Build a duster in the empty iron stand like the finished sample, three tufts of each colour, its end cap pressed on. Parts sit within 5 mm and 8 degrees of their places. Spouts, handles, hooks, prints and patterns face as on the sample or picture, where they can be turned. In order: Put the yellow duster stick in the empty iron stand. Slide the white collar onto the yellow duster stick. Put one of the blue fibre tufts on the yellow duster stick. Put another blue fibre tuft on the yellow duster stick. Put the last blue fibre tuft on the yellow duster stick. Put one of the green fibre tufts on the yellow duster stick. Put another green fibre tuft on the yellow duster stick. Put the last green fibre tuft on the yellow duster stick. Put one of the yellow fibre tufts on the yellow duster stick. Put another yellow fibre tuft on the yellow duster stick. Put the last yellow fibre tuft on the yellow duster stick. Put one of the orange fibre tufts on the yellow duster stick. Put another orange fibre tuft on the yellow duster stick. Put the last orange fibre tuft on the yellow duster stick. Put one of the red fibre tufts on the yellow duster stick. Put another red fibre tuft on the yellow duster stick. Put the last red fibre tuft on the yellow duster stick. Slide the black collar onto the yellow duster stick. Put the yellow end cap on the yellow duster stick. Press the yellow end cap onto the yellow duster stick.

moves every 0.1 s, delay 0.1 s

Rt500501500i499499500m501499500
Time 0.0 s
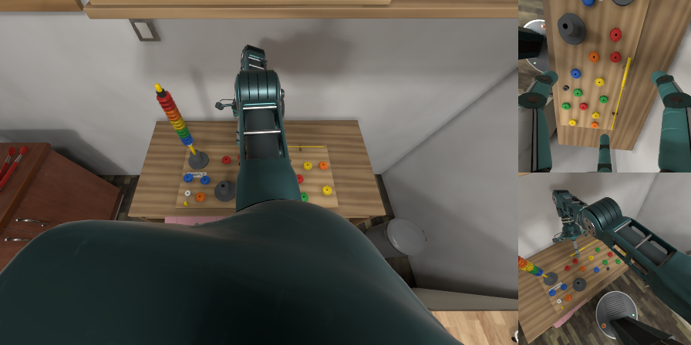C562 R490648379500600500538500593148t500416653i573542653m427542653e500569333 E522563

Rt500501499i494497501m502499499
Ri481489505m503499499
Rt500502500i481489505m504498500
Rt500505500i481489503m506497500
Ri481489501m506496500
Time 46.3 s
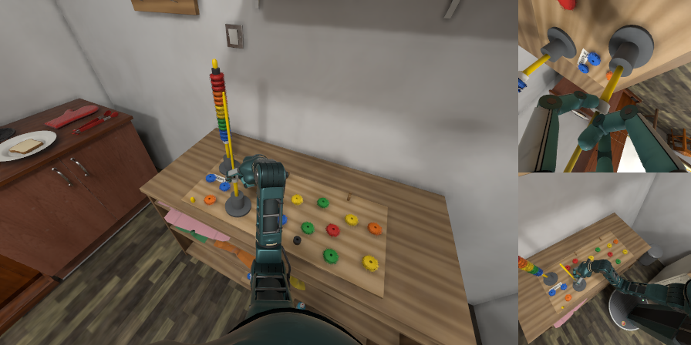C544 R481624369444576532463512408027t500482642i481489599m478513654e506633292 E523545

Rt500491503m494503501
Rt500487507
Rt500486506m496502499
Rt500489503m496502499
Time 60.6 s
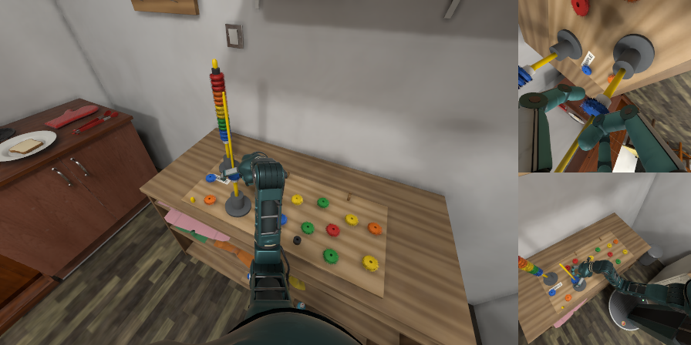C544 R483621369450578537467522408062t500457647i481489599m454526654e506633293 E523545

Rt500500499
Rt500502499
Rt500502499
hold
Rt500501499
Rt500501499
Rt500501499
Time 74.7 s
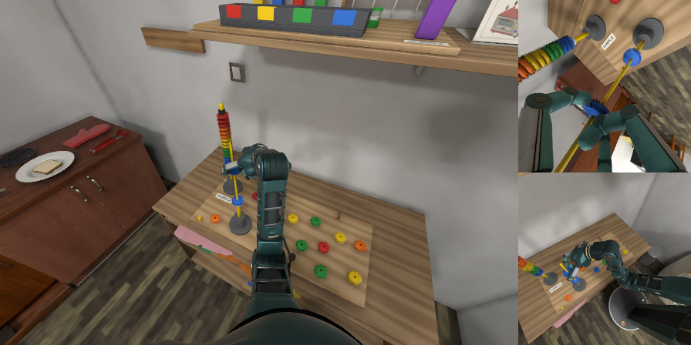C544 R483617369449578537470524408047t500470642i481489599m462522653e507629297 E523545

R498552497499517500500
R498552497500516500500
R498551497500516500500
R498544497500514500500
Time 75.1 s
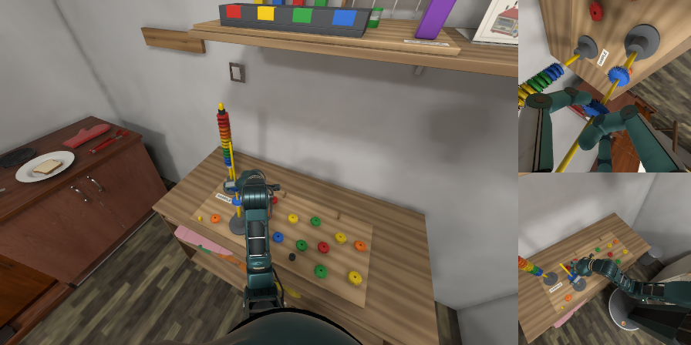C544 R482638368459578547448523418047t500470642i481489599m462522653e502641280 E523545

R498536498500512500500
R499526499500509500500
R500517499500506500500
R500509499
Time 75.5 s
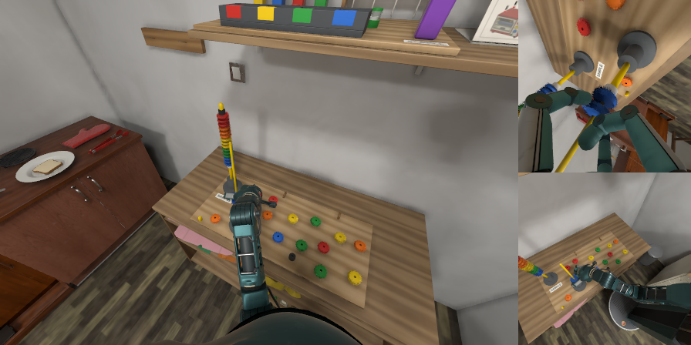C544 R482652367467578553436522427047t500470642i481489599m462522653e500645269 E523545

hold
hold
hold
Rt500486505m491505501
hold
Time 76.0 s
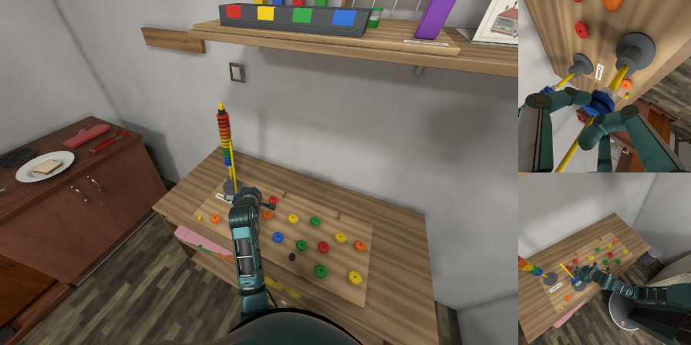C544 R482654367467578553435523427048t500470642i481489599m461522653e500646267 E523545

Rt500486505
Rt500490501m495503499
Rt500497500m497502498
Rt500500499
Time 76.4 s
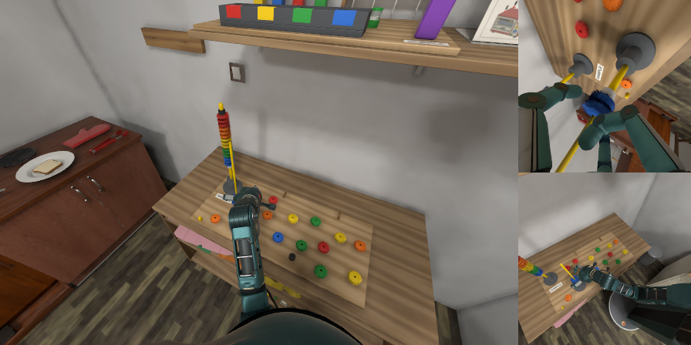C544 R482653367467578553435523427066t500453647i481489599m453527654e500646267 E523545

Rt500502499m499500499
hold
Rt500501499
Rt500501499
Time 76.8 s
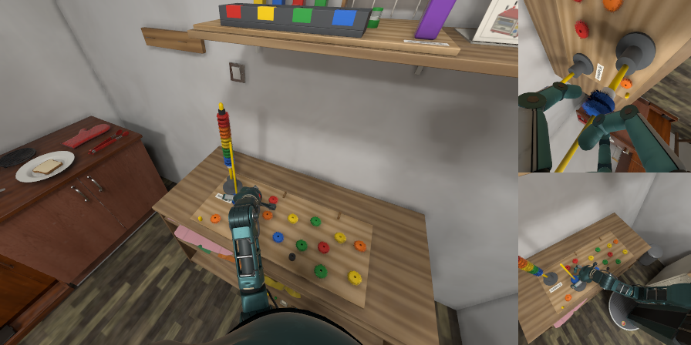C544 R482653367467578553435523427066t500454646i481489599m451528652e500646267 E523545

Rt500501499
Rt500501499
Rt500502499
hold
R500500499
R503501492
R507503482500501500500
R515510473500502500500
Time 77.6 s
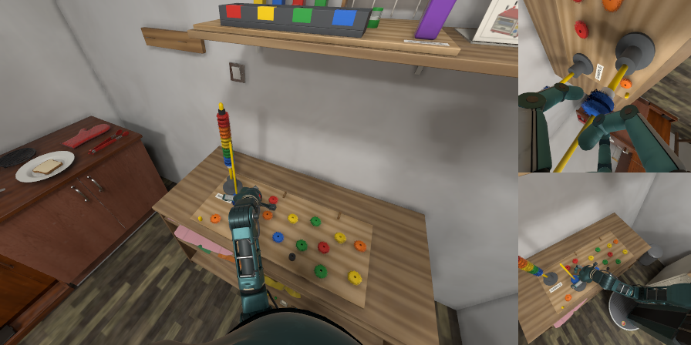C544 R482654366467578553435523427064t500457644i481489599m451528652e501646266 E523545

R523519469501503500500
R530531475502505500500
R534540485502507500500
R538542491501508499500
